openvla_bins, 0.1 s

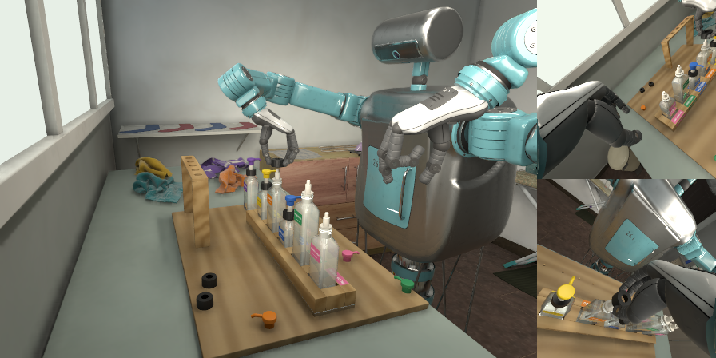R 24 -49 889, -2 96 28, 100 2 0, 26, tips 15 26 124, 24 67 126, 6 67 125. L 209 -6 515, -2 88 47, 100 1 3, 25, tips 15 -19 124, 15 -74 125, 7 -44 74. Base. Camera 447, 2 -96 -28

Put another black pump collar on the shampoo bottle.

128 128 128 128 128 128 30 128 128 128 128 128 128 128 128 128 128 128 128 128 128 128 67 128 128 128 128 128 128 128 128 128 128 128 128
